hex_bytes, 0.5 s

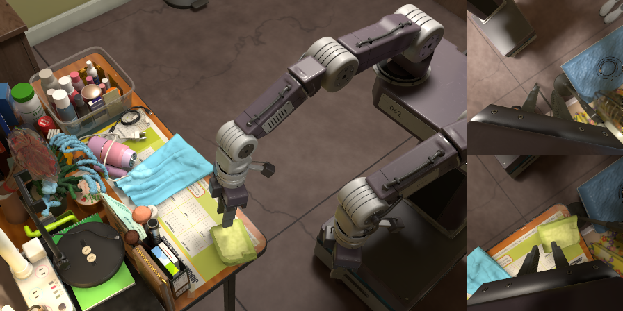R -18 1122 611, -10 99 -12, 30 -9 -95, 30. L 221 1041 451, 0 100 0, -16 0 -99, 30. Camera 1905, 0 82 57, 100 0 0

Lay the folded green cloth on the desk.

7F975C7F27BA85F81DB98800800800800800800B91
